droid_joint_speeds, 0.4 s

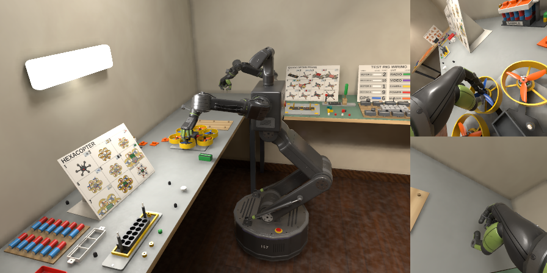R joints 92 86 -64 124 74 -92 54, 399 -394 1009, 1 0 -100, 94 -34 1, 11, tips 17 29 106, 18 65 108, 6 44 74, -10 40 66, -21 39 59. L joints 110 37 -116 110 -103 104 -37, 464 250 883, 2 6 -100, -27 -96 -6, 16, tips 14 -31 124, 24 -62 125, 6 -63 125, -10 -40 66, -21 -39 60. Torso joints 317. Base. Camera -224 1730 1590, 33 -86 -39, -94 -33 -8

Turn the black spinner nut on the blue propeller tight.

[0.00, 0.00, 0.00, 0.00, 0.00, 0.00, 0.00, 0.89, 0.000, 0.000, 0.000, 0.000, 0.000, 0.000, 0.000, 0.000, 0.000, 0.000, 0.000, 0.000, 0.000, 0.000, 0.000, 0.01, -0.07, -0.03, -0.09, 0.12, 0.03, 0.12, 1.00, 0.003, -0.028, -0.007, -0.003, 0.015, -0.004, 0.000, 0.016, -0.005, 0.000, 0.000, -0.004, 0.000, -0.001, -0.005, 0.000, 0.000, 0.000, 0.000]
